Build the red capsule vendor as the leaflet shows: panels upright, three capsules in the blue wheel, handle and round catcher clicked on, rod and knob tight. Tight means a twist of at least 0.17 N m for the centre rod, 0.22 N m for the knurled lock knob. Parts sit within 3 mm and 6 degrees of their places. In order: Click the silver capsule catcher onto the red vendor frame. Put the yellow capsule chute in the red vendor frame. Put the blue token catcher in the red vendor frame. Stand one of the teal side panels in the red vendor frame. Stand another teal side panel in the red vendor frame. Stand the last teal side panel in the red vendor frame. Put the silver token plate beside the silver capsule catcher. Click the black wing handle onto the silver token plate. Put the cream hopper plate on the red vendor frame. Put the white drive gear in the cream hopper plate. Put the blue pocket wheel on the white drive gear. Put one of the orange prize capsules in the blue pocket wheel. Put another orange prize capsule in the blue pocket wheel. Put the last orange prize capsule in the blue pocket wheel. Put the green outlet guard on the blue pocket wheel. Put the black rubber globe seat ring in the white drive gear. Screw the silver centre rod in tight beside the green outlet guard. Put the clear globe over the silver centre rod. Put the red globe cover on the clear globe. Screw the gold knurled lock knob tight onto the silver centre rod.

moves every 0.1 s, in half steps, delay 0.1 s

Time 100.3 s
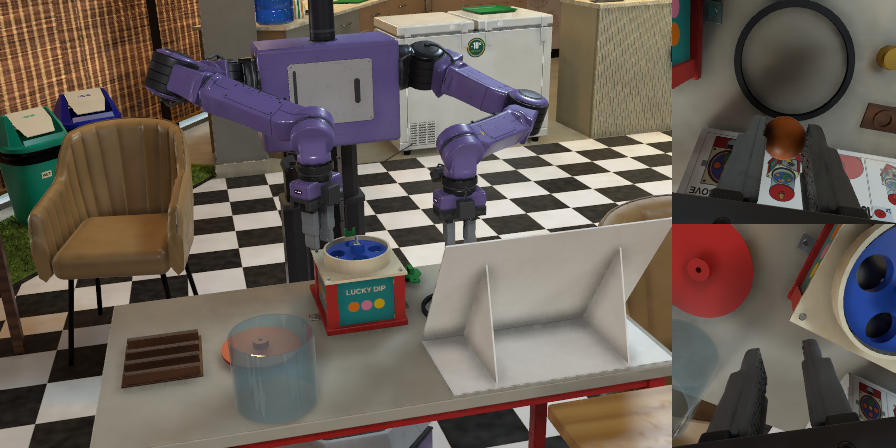C521 R485637590500600500563500578030e416561632 L552652609500600500598500520029e600599677

R451512430498448499500 L352452496e421476432
R451514430498448499500 L350458496e412474434
R450518432498448499500 L350468496e406480441
R450520432499448502500 L350480496e397488446
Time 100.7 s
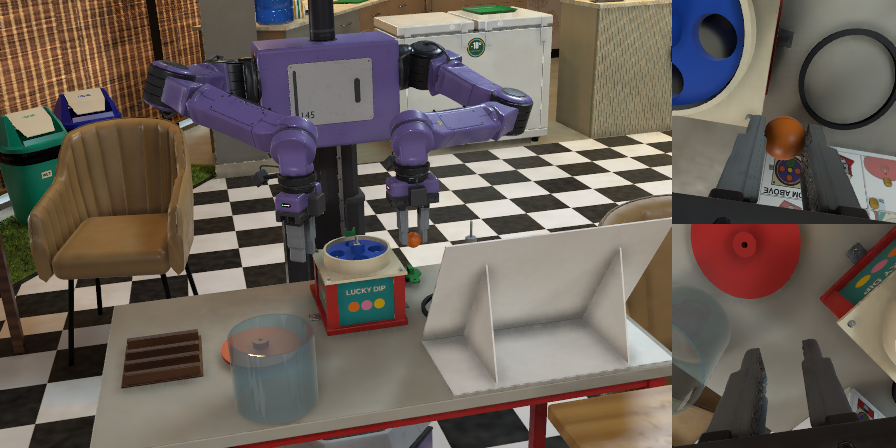C521 R477639579500600500538499593030e414566632 L529644608500600500598500520029e588595666

R450522432498448501500 L372502498
R452524433498448501500 L411526500
R452528433498450499500 L450536501
R454534433500450500500 L479528500
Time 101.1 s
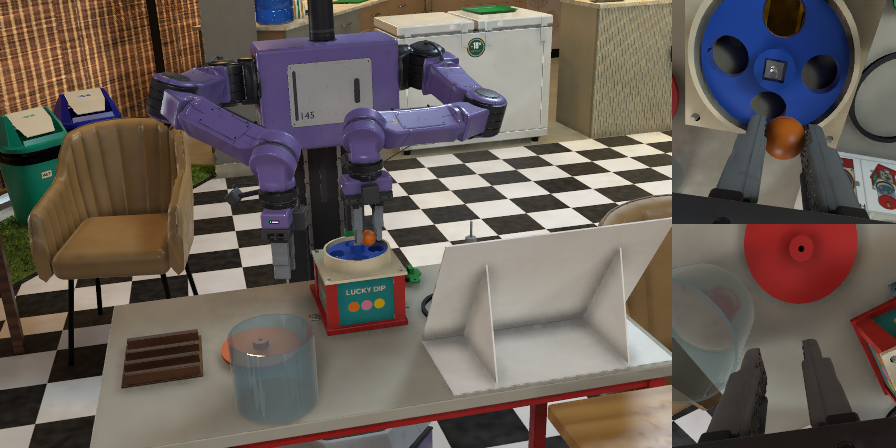C521 R469643568500600500510500599030e416572631 L508643607500600501598500519029e573594659

R460540441500456500500
R471546457498466501500
R483540472498480501500 L500502500
R491526487
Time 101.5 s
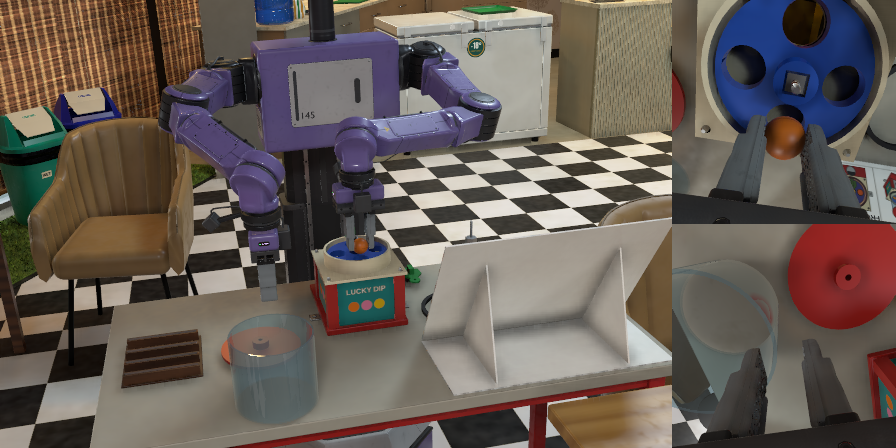C521 R463648558500600501485499599030e421578629 L505647607500600500598500520029e571595659

R498512493498496499500
hold
hold
R500500500
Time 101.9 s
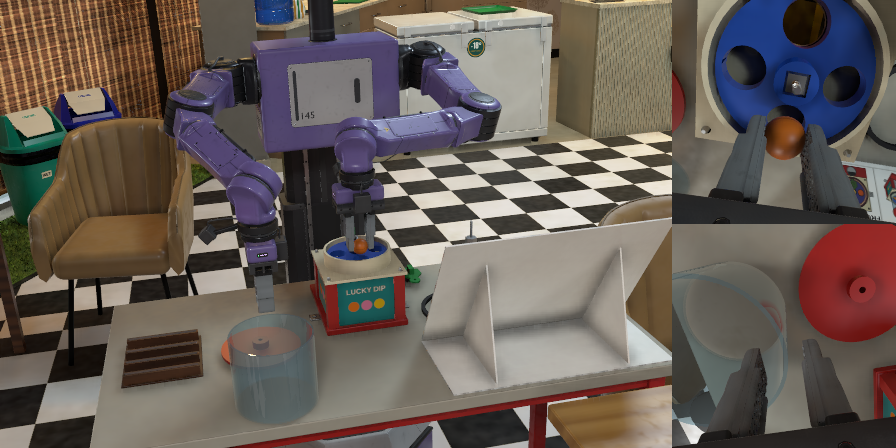C521 R461652557500600500481500598030e423581629 L505647607500600500598500519029e571596659

hold
L500506500
L502516501
L502526501500502500500e498522506
L502530501
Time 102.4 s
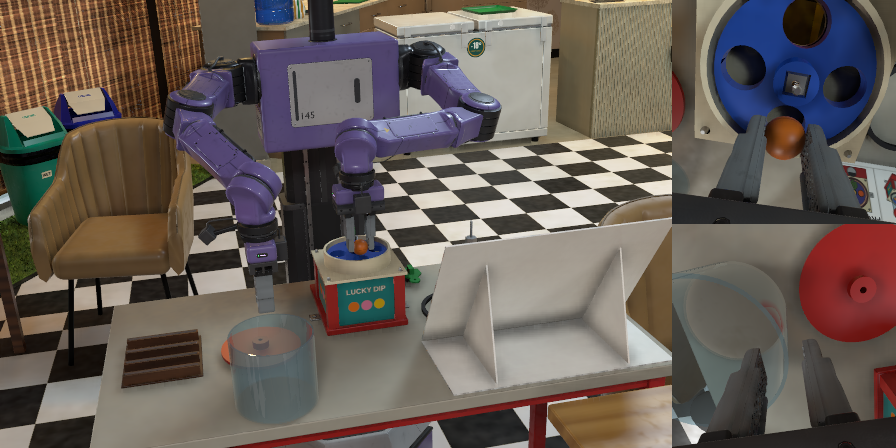C521 R461652557500600500481500598030e422581629 L505648607500600500598500519029e571596659

L500526500
hold
hold
hold
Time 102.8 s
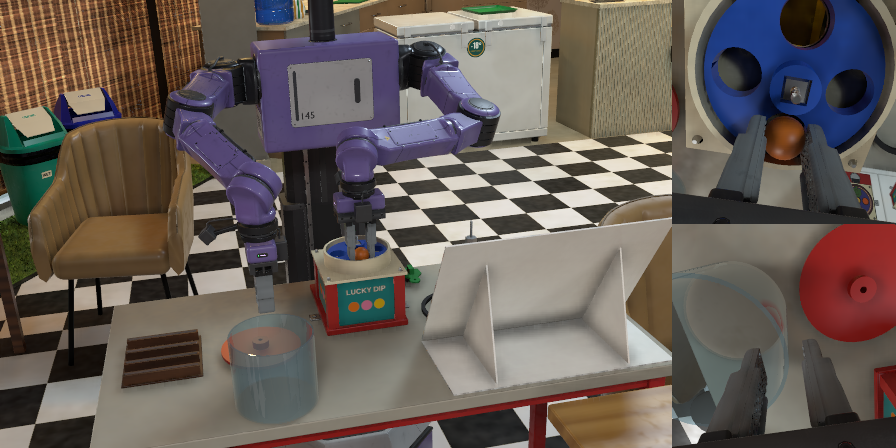C521 R461652557500600500481500598030e422581629 L505652607500600500598500519029e571599660

hold
L500500500500500500510
L500500500500500500508
hold
